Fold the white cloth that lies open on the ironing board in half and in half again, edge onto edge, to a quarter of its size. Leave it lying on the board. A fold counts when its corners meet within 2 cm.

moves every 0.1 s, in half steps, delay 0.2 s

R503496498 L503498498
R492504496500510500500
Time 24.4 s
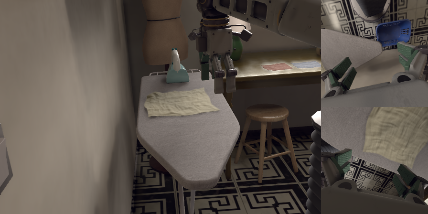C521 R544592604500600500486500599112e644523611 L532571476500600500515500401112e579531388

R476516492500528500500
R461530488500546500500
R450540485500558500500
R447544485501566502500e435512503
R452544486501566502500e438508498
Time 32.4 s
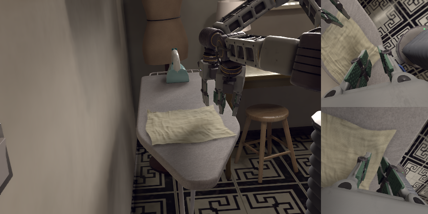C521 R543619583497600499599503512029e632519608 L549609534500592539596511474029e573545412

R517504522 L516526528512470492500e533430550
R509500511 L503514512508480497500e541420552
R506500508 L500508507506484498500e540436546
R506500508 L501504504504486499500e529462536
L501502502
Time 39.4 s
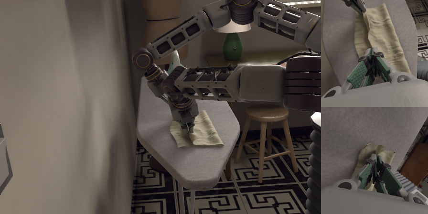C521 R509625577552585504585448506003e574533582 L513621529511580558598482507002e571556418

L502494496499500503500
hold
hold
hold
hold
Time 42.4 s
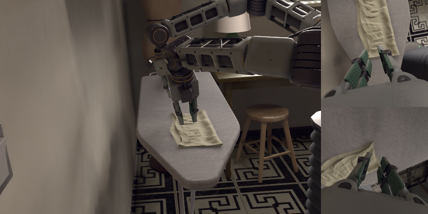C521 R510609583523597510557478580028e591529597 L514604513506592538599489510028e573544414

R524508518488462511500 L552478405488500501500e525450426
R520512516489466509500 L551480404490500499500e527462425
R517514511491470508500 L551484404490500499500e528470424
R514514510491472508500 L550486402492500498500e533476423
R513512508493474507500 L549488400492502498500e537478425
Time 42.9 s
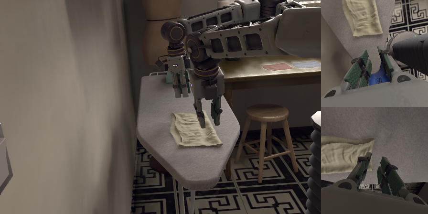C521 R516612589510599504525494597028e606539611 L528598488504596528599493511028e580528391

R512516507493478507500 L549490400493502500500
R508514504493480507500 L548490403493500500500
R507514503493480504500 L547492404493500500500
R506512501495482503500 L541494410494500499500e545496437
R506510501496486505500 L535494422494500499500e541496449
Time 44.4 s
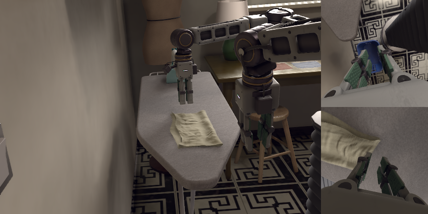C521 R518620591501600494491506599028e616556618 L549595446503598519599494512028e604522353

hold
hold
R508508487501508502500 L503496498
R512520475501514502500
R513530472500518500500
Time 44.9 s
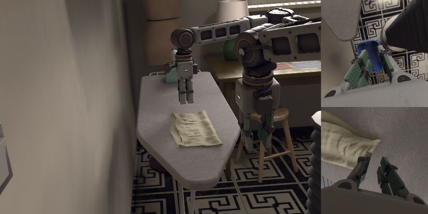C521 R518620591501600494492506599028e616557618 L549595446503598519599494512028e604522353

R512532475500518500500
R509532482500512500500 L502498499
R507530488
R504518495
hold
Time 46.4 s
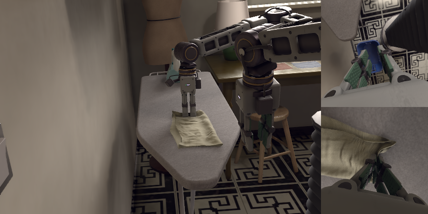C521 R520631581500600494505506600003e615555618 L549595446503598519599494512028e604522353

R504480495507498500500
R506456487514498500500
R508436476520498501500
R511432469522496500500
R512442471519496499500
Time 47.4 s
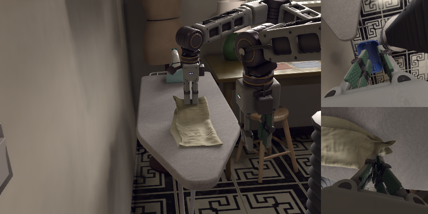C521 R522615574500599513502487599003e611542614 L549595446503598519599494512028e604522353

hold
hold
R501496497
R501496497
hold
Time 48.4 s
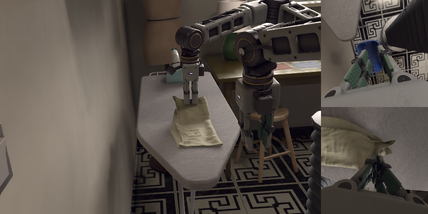C521 R522615574500599512502488599003e611541613 L549595446503598519599494512028e604522353

hold
hold
hold
hold
hold
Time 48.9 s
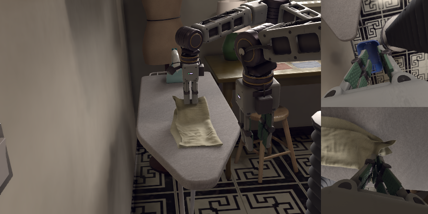C521 R522615574500599512502488599003e611541613 L549595446503598519599494512028e604522353

hold
hold
hold
hold
hold
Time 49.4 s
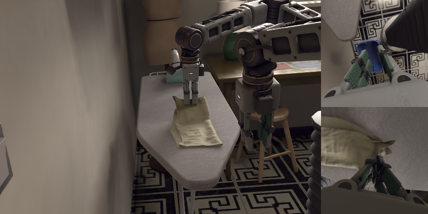C521 R522615574500599512502488599003e611541613 L549595446503598519599494512028e604522353

hold
hold
hold
hold
hold
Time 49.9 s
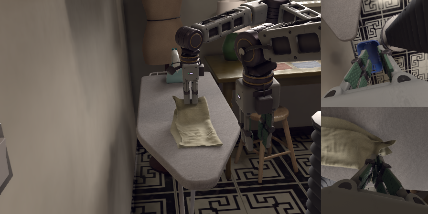C521 R522615574500599512502488599003e611541613 L549595446503598519599494512028e604522353

hold
hold
hold
hold
hold
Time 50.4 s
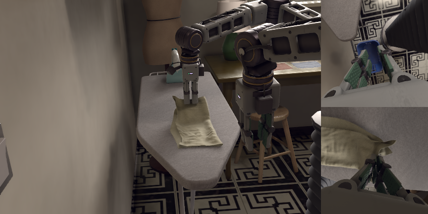C521 R522615574500599512502488599003e611541613 L549595446503598519599494512028e604522353

hold
hold
hold
hold
hold
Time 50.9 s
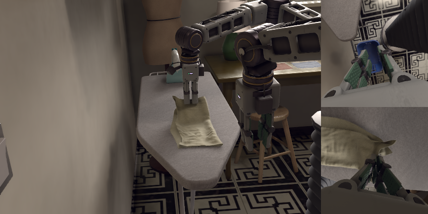C521 R522615574500599512502488599003e611541613 L549595446503598519599494512028e604522353

hold
hold
hold
hold
hold
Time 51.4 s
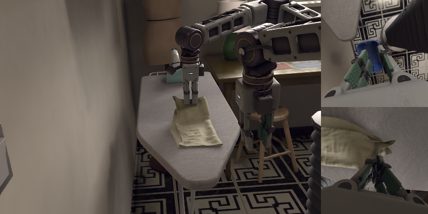C521 R522615574500599512502488599003e611541613 L549595446503598519599494512028e604522353

hold
hold
hold
hold
R504484481507500500500
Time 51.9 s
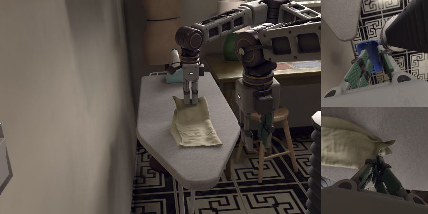C521 R522615574500599512502488599003e611541613 L549595446503598519599494512028e604522353

R505472461514498500500
R505470439519496499500
R505476425519496499500
R505486413520496501500
R506496407518496502500
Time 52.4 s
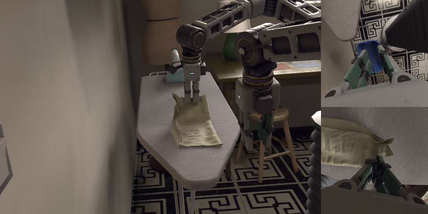C521 R523610564500597523501477597003e606532608 L549595446503598519599494512028e604522353

R506508405517496501500
R505516406517496501500
R505524410517498501500e426480410
R504528416516498499500e426510424
R503532428514498500500e429536447
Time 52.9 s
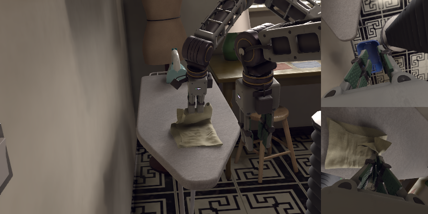C521 R524613539498591541498459591003e589517586 L549595446503598519599494512028e604522353

R503534440513498501500e436548458
R503530455510498501500e449546467
R503524469507498500500e461542473
R502512484e478528488
R501502494501500502500e489514495
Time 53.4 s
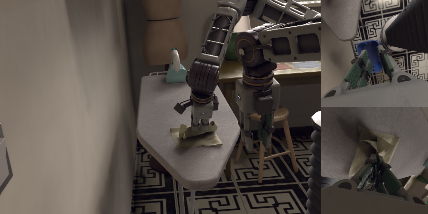C521 R525622522498585552495448585003e572524571 L549595446503598519599494512028e604522353

hold
R503496501
hold
hold
R501498502
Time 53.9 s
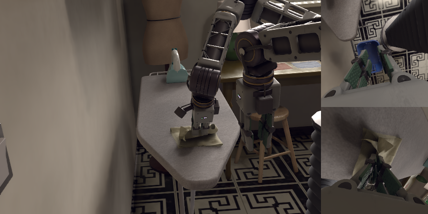C521 R525623521497585553496447585003e569527570 L549595446503598519599494512028e604522353

hold
hold
R503496501
hold
hold
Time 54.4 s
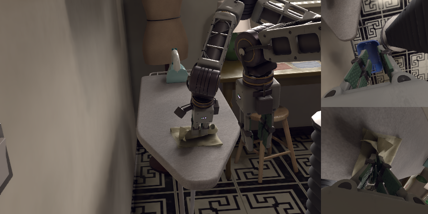C521 R525623521497585553496447585003e569527570 L549595446503598519599494512028e604522353

R503498501502500499531
hold
hold
hold
hold
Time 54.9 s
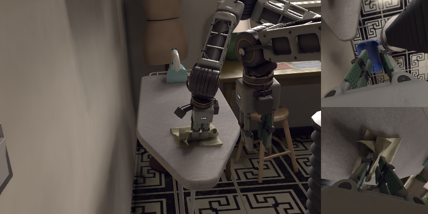C521 R525623522498585553495447585025e569528570 L549595446503598519599494512028e604522353

hold
hold
hold
R501492490
R502484470e488504482
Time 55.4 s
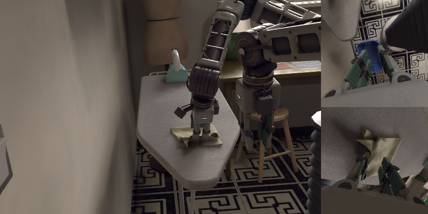C521 R525623522498585553495447584034e569527570 L549595446503598519599494512028e604522353

R508466461493500500500e495506496
R513438472481500501500e519496533
R524422496471500500500e544490567
R545424521468500499500e561498589 L504496502498500501500
R561436534472500497500e571510597
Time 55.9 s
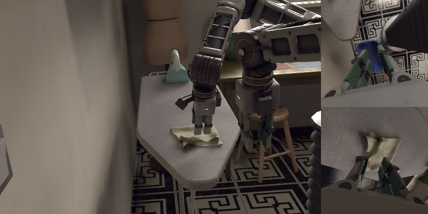C521 R526614515497589545495455589034e570527572 L549595445503598519599494512028e604522353

R574450535476500499500e574520590
R583466531480500499500e571532582
R586480525484500498500e563538569
R579490517489500498500e551536552
R564496510492500498500
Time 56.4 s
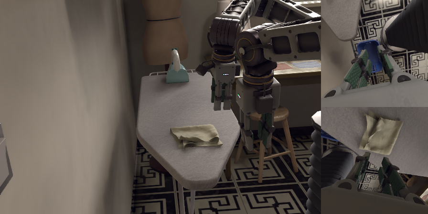C521 R544600523498597522495478597034e590531597 L549595446503598518599495512028e604522353

R548500507
R526500502499500498500
hold
R503498498
hold
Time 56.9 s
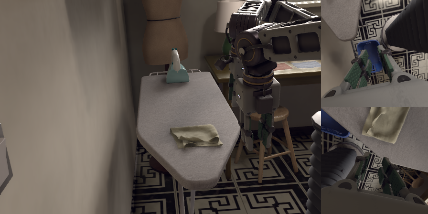C521 R557600526498599516494483598034e600538607 L549595446503598518599495512028e604522353

hold
hold
R503496498
hold
hold
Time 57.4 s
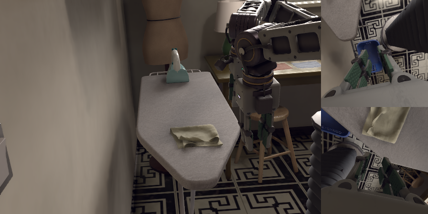C521 R557600526499599517494483598034e600538607 L549595446503598518599495512028e604522353

R499498498
R483502497503500501500
R462508494506500501500
R442514493507500503500
R428518493508500504500e453482462
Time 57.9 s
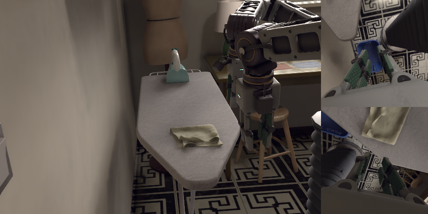C521 R554601525499598518494482598034e599537606 L549595446503598518599495512028e604522353

R420522491511498505500e445482453
R414524490512498507500e442482445
R412528491514498507500e440484439
R413532493516498509500e441490436
R418538492519498511500e442492431
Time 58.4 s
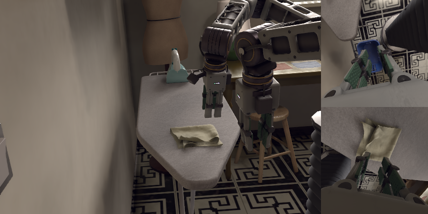C521 R532608523495596527494472596034e586531595 L549595446503598518599495512028e604522353

R426546494519498511500e444502429
R442550493513498508500e452512443
R461552495506498506500e463522462
R480546499
R493536500
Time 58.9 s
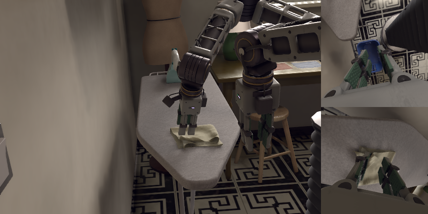C521 R512622521488590541495458591034e570531576 L549595446503598518599495512028e604522353

R500518500
hold
R503498501
hold
hold
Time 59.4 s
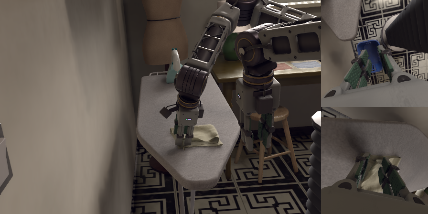C521 R511627521487590541495458591034e569533575 L549595446503598518599495512028e604522353

hold
R502500499
R502502499
hold
hold
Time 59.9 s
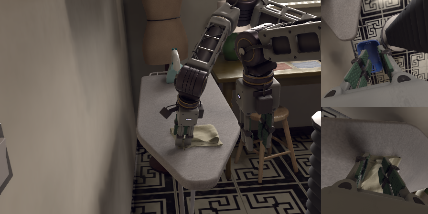C521 R511628521487590541495458591034e569534575 L549595446503598518599495512028e604522353

hold
R501500504
R499500510
R499500517
R499500520
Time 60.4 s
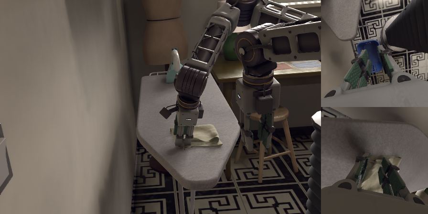C521 R511628521487590541495458591034e569534575 L549595446503598518599495512028e604522353

R498500518
R498498516
R499492510
R501482504
R503464501
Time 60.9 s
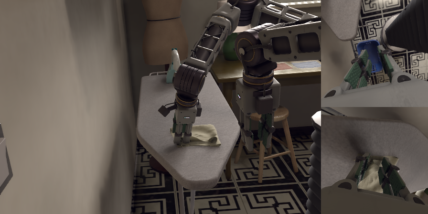C521 R510628525488590541495458591034e570534578 L549595446503598518599495512028e604522353

R503454498
R503468498
hold
hold
hold
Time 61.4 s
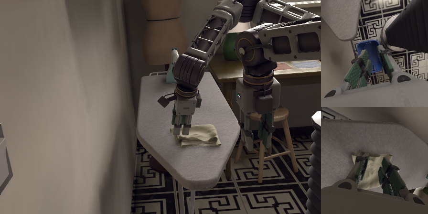C521 R510621525487590541495458591034e572531579 L549595446503598518599495512028e604522353

hold
R512492514484506498482
R520490530468514495500e543514565
R527494544451520492500e567512583
R531502551443522490500e581512586
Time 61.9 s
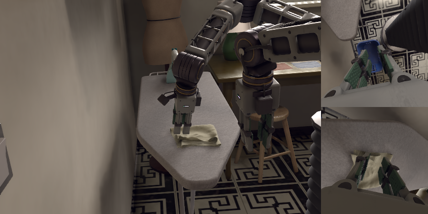C521 R511620527490593534498465594029e574532582 L549595446503598519599495512028e604522353

R531520547451520492500e570524573
R525538538466514496500e547540553
R515546523483508497500
R508540509
R503522501500500500500
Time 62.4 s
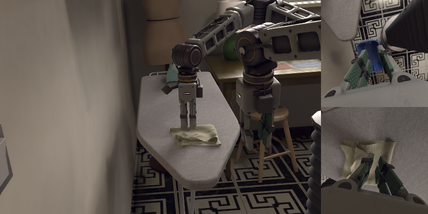C521 R517626539499600495513505599016e592538603 L549595446503598518599495512028e604522353

hold
hold
hold
R500500486500500500540
R498500472500500500540
